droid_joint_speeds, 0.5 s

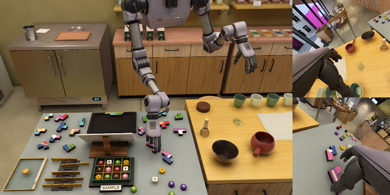R joints 15 -2 66 -17 -47 25, 566 -282 49, -1 -1 -100, 96 -29 0, 79, tips 15 0 125, 25 94 125, 5 94 126, -11 40 66, -27 38 60. L joints -1 22 137 17 -97 16, 419 321 311, 0 0 -100, -100 0 0, 96, tips 15 12 123, 26 -105 124, 5 -106 125, -16 -106 122, -40 -102 103. Torso joints 607. Base. Camera 1367 -635 953, -77 29 -57, 36 93 -1

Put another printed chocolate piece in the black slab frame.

[0.05, 0.34, 0.13, 1.48, -0.34, -1.95, 0.17, 0.000, 0.000, 0.000, 0.000, 0.000, 0.000, 0.000, 0.000, 0.000, 0.000, 0.000, 0.000, 0.000, 0.000, 0.000, 0.00, 0.00, 0.00, 0.00, 0.00, 0.00, 0.00, 0.000, 0.000, 0.000, 0.000, 0.000, 0.000, 0.000, 0.000, 0.000, 0.000, 0.000, 0.000, 0.000, 0.000, 0.000, 0.000, 0.000, 0.000, 0.000]
